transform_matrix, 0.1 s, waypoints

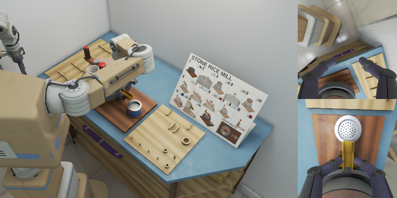R 405 -380 128, 0 0 -100, -76 65 0, 17, tips 0 -16 145, 0 18 146. L 405 89 254, 0 0 -100, 88 48 0, 50, tips 0 34 146, 0 -33 147. Base. Camera -565 -531 1229, 64 2 -77, 3 -100 0
right matrix: -0.650 -0.760 0.002 0.405 -0.760 0.650 -0.002 -0.380 0.000 -0.003 -1.000 0.128; gripper: 0.017; thumb: 0.000 -0.016 0.145; index: 0.000 0.018 0.146
left matrix: -0.481 0.876 0.003 0.405 0.876 0.481 -0.003 0.089 -0.004 0.001 -1.000 0.254; gripper: 0.050; thumb: 0.000 0.034 0.146; index: 0.000 -0.033 0.147
base: 0.000 0.000 0.000

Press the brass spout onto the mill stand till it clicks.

right matrix: -0.650 -0.760 0.003 0.405 -0.760 0.650 -0.003 -0.380 0.000 -0.004 -1.000 0.119; gripper: 0.003; thumb: 0.000 0.008 0.133; index: 0.000 -0.019 0.126
left matrix: -0.483 0.876 0.009 0.405 0.876 0.483 -0.010 0.089 -0.013 0.003 -1.000 0.254
